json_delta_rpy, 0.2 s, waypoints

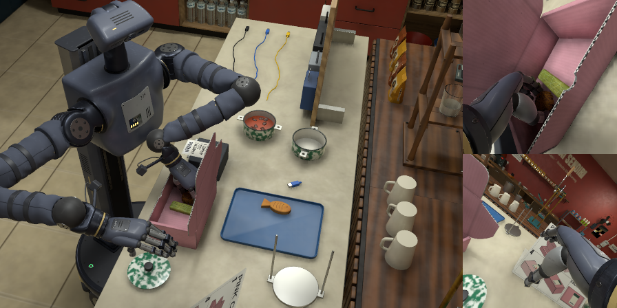R 519 -380 239, 37 21 -90, 78 46 43, 96, tips 15 -12 123, 21 106 124, 4 106 125, -13 107 122, -28 104 102. L 359 -45 23, 1 18 -98, -100 6 0, 44, tips 15 -14 124, 21 -74 126, 4 -73 126, -12 -67 121, -27 -90 109. Base. Camera 1086 -893 1280, -40 60 -69, 81 58 3

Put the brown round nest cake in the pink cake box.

{"left": {"position": {"x": 0.1, "y": -0.2, "z": 3.9}, "grip": 0.60, "thumb": {"thumb_x": 0.0, "thumb_y": 7.0, "thumb_z": 0.0}, "index": {"index_x": 0.0, "index_y": -9.0, "index_z": 0.0}, "middle": {"middle_x": 0.0, "middle_y": -11.0, "middle_z": 0.0}, "ring": {"ring_x": 0.0, "ring_y": -11.0, "ring_z": 0.0}, "little": {"little_x": 0.0, "little_y": -7.0, "little_z": -3.0}}}
